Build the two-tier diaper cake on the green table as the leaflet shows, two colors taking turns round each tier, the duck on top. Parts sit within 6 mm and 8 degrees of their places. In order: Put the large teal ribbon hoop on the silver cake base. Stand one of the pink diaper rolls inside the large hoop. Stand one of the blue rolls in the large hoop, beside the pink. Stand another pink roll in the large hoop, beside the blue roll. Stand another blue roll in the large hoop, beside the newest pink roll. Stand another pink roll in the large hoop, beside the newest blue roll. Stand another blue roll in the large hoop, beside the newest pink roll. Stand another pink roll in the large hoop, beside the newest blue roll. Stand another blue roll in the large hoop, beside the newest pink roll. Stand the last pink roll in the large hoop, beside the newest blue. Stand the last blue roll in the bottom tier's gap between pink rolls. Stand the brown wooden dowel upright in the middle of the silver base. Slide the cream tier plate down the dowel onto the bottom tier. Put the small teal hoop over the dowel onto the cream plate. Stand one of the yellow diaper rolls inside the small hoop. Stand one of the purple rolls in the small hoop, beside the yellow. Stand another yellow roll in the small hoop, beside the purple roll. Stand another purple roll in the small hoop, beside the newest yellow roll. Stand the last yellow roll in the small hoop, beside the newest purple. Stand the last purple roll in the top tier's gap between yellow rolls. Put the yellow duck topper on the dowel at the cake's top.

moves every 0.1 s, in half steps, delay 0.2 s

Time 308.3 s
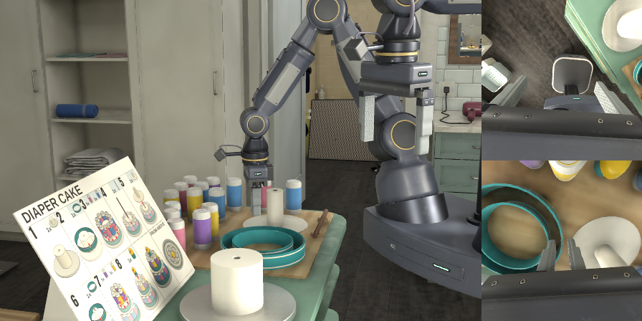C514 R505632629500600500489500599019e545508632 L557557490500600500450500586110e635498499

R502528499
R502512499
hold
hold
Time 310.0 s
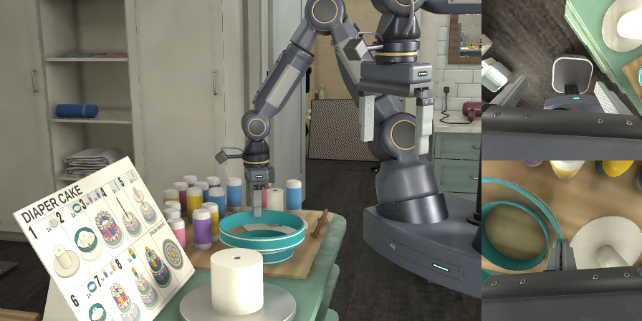C514 R505625628500600500489500599001e554503633 L557557490500600500450500586110e635498499

R481452415500498500500
R481470404500498500500
R481482399500496500500
R481488399
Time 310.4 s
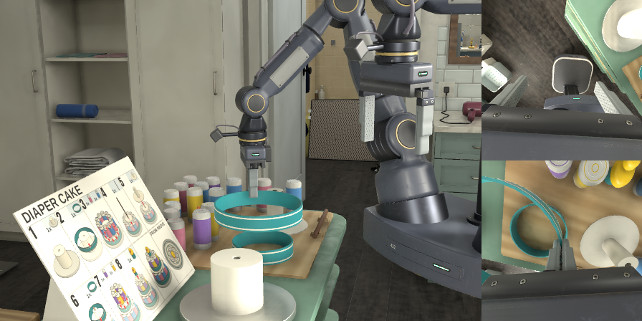C514 R502613613500600500487500599001e557502631 L557557490500600500450500586110e634498499

R481490399498498501500
R482492401498498501500
R481492399498496501500
R481492399
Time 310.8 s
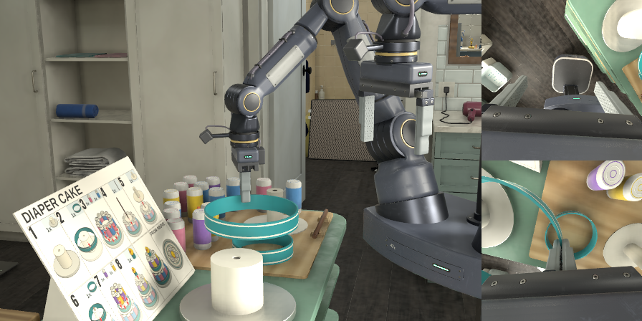C514 R497610592500600500486500599001e550504622 L557557490500600500450500586110e635498499

R480492402
R483496409500498500500
R486502421
R489510444498498501500
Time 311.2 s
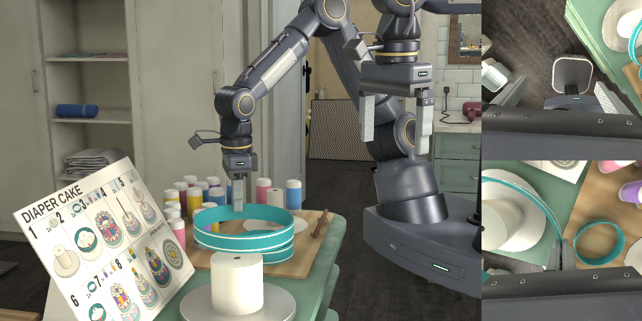C514 R493609570500600500484500599001e542507610 L557557490500600500450500586110e635498499

R494514466
R498510486
R500502496
hold
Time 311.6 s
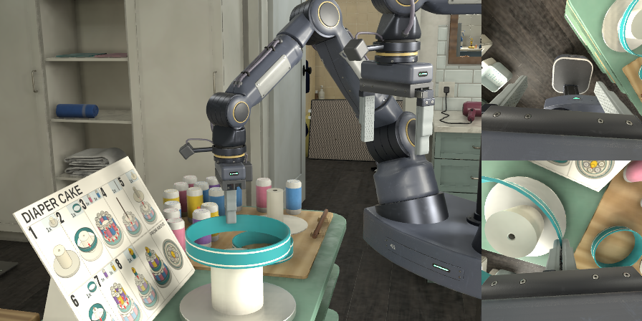C514 R490611559500600500483500598001e539510604 L557557490500600500450500586110e635498499

hold
hold
hold
R502498504
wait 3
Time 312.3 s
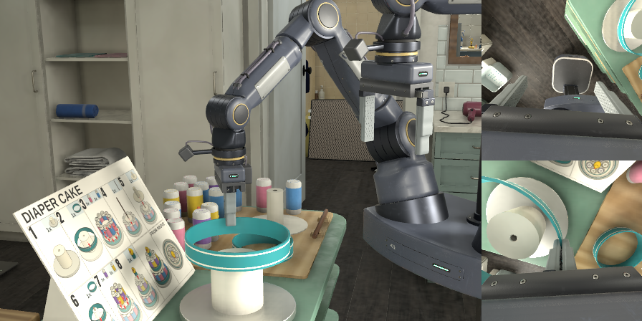C514 R490612559500600500483500598001e539510604 L557557490500600500450500586110e635498499

R499522503
R498550505
R500578504
R501592502
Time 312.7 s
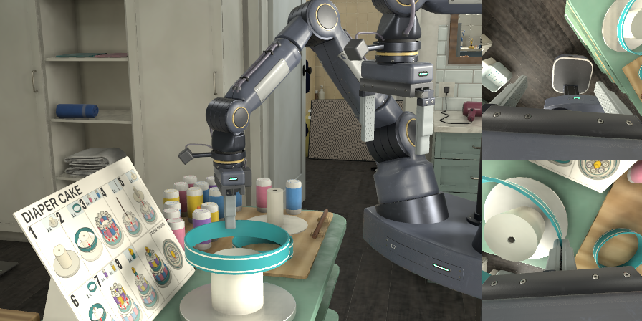C514 R490617560500600500483500598001e537512603 L557557490500600500450500586110e635498499

R501588502
R501568502
R503546501
R503530501
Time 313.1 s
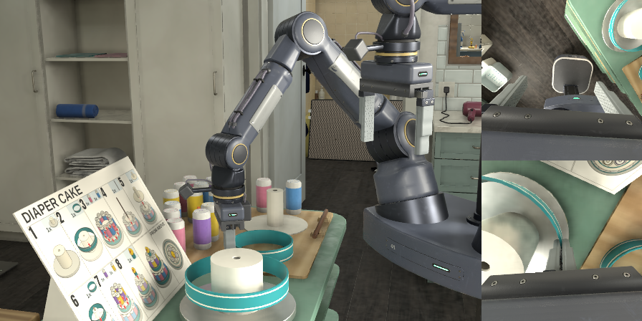C514 R490635560500600500483500598001e530519597 L557557490500600500450500586110e635498499

R503514501
hold
hold
R503498501500500500511
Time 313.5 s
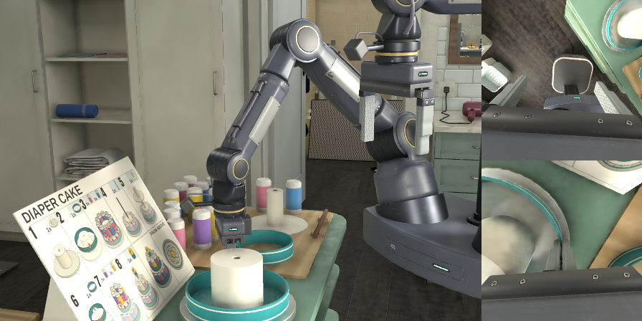C514 R490639560500600500483500598001e528522596 L557557490500600500450500586110e635498499

hold
hold
hold
hold
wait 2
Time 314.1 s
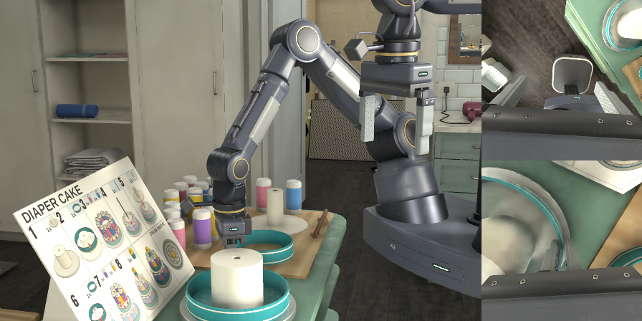C514 R490639560500600500483500598012e528521596 L557557490500600500450500586110e635498499

hold
R500474500
R500448504500500500540
R495428519498500501540
R489426541501502502540
R480438571501506502540
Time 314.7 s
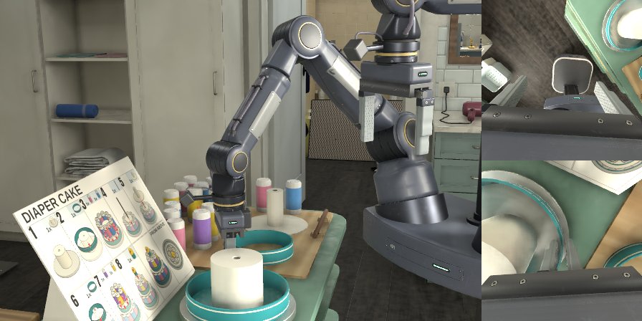C514 R490632561500600500483500598012e532517600 L557557490500600500450500586110e635498499

R473456594499510503540
R470474604500510504537
R468484609500510504500
R468488609500510504500
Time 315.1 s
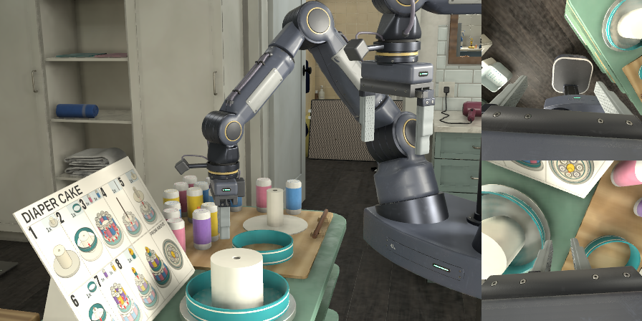C514 R485620577498600499488501599043e537511612 L557557490500600500450500586110e635498499

R467488607500510504500
R470488604501510506500
R471488606501510506500
R468486609500512504500
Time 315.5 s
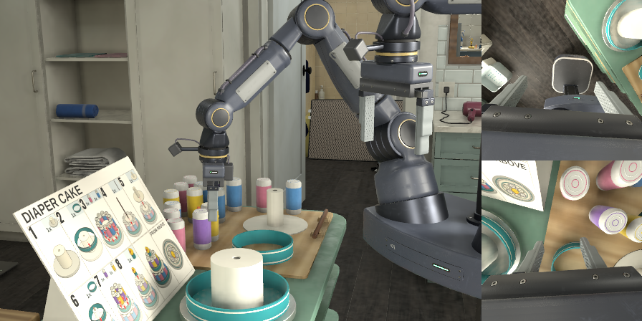C514 R477618600494600499495501600059e539510622 L557557490500600500450500586110e635498499

R469486605500512504500
R469488605502510506500
R469488607502510506500
R470488608502510504500
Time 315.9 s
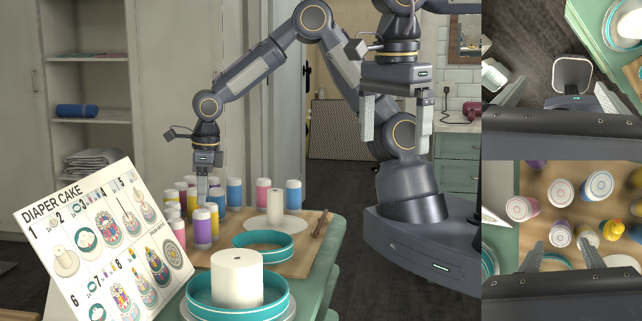C514 R471616620491600499502501600059e539511628 L557557490500600500450500586110e635498499

R470488608500510504500
R470488604501510506500
R469488607502510506500
R469488607502510506500
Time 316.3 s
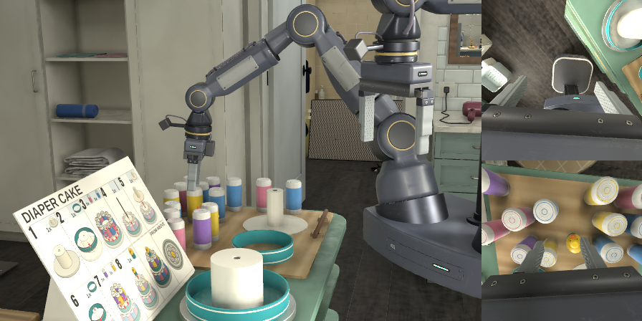C514 R463613646487599501510501599059e537515636 L557557490500600500450500586110e635498499

R470490604501510506500
R472494597500508504500
R476498586502506504500
R482506564
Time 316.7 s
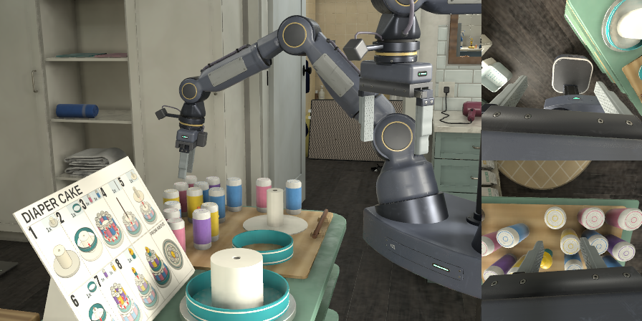C514 R456611669484599502518501598059e532522643 L557557490500600500450500586110e635498499

R489512541
R496510517
R502502504
hold
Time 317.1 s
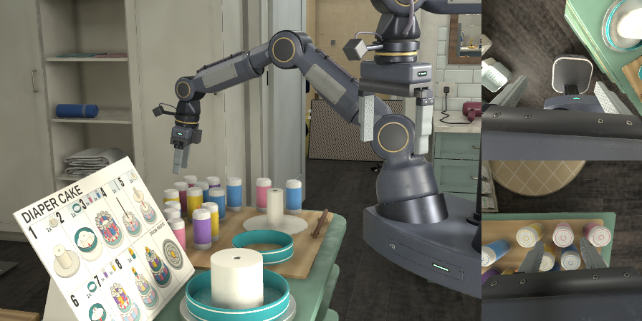C514 R452614681483599503520500598059e528529647 L557557490500600500450500586110e635498499

hold
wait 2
R504496498
R503496497
hold
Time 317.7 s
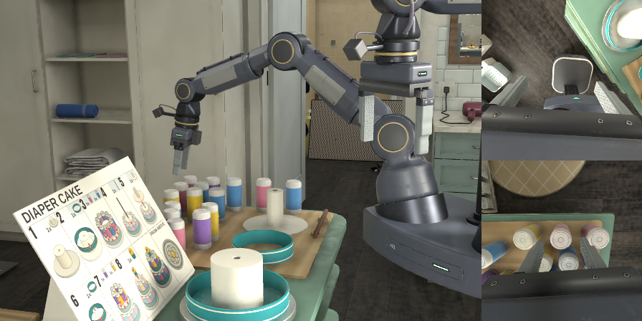C514 R452614681483598503520500598059e528528647 L557557490500600500450500586110e635498499

hold
hold
R504512498
R504530498
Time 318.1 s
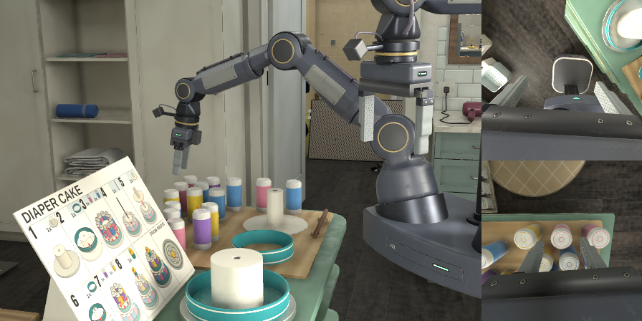C514 R452614681483598503520500598059e528528646 L557557490500600500450500586110e635498499

R504546498
R504550498500502500500
R504542498
R504528498
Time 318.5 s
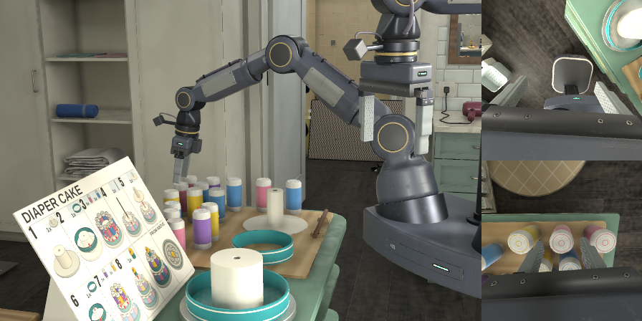C514 R452623681483599503520500598059e526532647 L557557490500600500450500586110e635498499

R504512498
hold
R502498499
R502498499500500500475
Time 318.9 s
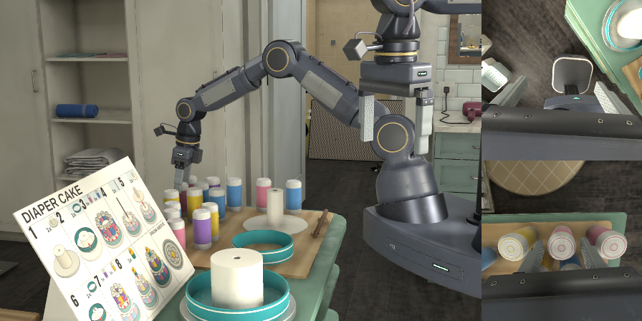C514 R452627680483599503520500598059e525533648 L557557490500600500450500586110e635498499

hold
hold
hold
hold
hold
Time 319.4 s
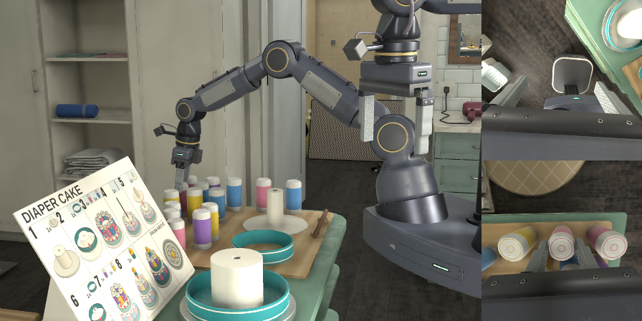C514 R452627680483599503520500598042e525533648 L557557490500600500450500586110e635498499

hold
hold
R502476499500500500492
R502452499
R503422501
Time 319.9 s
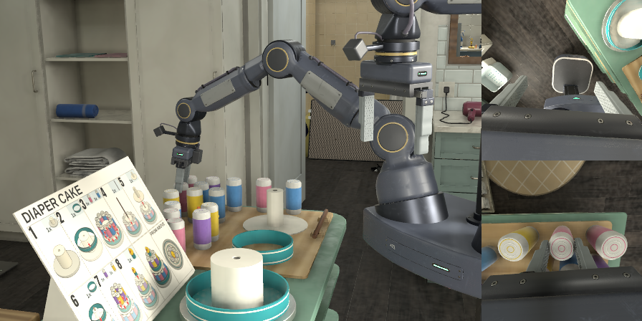C514 R452627680483599503520500598040e525533648 L557557490500600500450500586110e635498499

R504406500
R504400498
R504410494500500500504
R512428473
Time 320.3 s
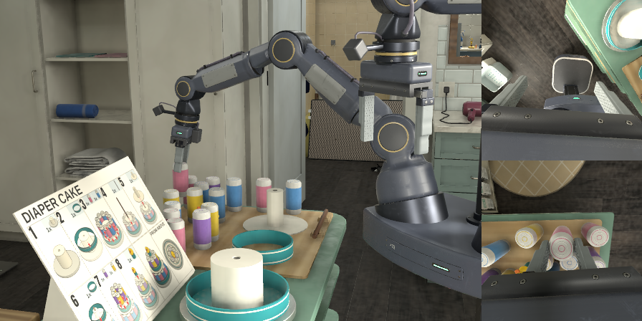C514 R452607681483599503520500598040e530526646 L557557490500600500450500586110e635498499

R523448447500498500500
R533466419
R539480403500498500500
R540490396500496500500
